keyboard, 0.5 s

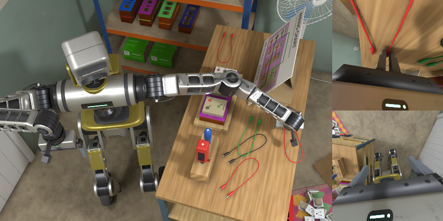R -424 1158 629, 0 100 0, -100 0 -7, 110. L 413 1489 927, 7 86 50, -99 0 15, 10. Base. Camera 1505, -6 82 57, 100 7 0

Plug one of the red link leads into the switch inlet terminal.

L> a27 r52 s2 k8 q3 l4 x10
